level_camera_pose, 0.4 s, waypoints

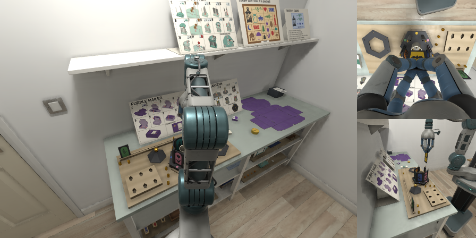R 55 414 545, 0 100 0, -96 0 30, 4, tips 0 -11 157, 12 0 156, 0 12 156, -11 0 157. Base. Camera 752, 0 58 81, 100 0 0
R514603386500600500404500530004t500500500i500500500m500500500r500500500 B500500500

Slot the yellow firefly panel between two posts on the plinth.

R516616382500600500404500530000t500510494i489501494m502488493r517501490
